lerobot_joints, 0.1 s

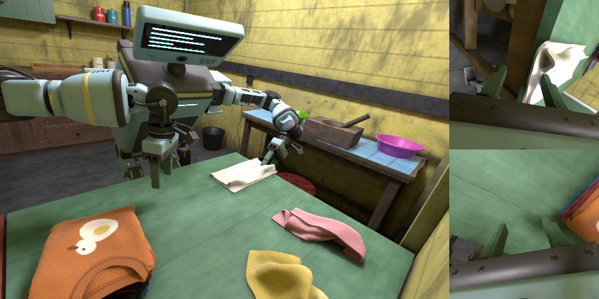R joints 139 49 -93 115 101 -93 27, 470 -213 881, 1 0 -100, 64 -77 0, 61. L joints 112 76 -90 111 124 -55 21, 460 270 774, 4 -71 -70, 3 -70 71, 59. Torso joints 274. Base. Camera 934 -439 1203, -66 63 -41, 65 75 12
{"right_j1.pos": 139.3, "right_j2.pos": 48.8, "right_j3.pos": -92.8, "right_j4.pos": 115.5, "right_j5.pos": 101.4, "right_j6.pos": -92.8, "right_j7.pos": 27.1, "right_grip.pos": 55, "left_j1.pos": 111.7, "left_j2.pos": 76.4, "left_j3.pos": -90.1, "left_j4.pos": 111.4, "left_j5.pos": 124.4, "left_j6.pos": -54.8, "left_j7.pos": 21.1, "left_grip.pos": 54, "t1.pos": 273.6, "forward.pos": 0.0, "left.pos": 0.0, "turn_left.pos": 0.0}

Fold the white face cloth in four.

{"right_j1.pos": 139.3, "right_j2.pos": 48.8, "right_j3.pos": -92.8, "right_j4.pos": 115.5, "right_j5.pos": 101.4, "right_j6.pos": -92.8, "right_j7.pos": 27.1, "right_grip.pos": 55, "left_j1.pos": 111.6, "left_j2.pos": 76.7, "left_j3.pos": -90.0, "left_j4.pos": 111.0, "left_j5.pos": 124.6, "left_j6.pos": -55.2, "left_j7.pos": 20.5, "left_grip.pos": 54, "t1.pos": 273.6, "forward.pos": 0.1, "left.pos": -0.1, "turn_left.pos": 0.0}
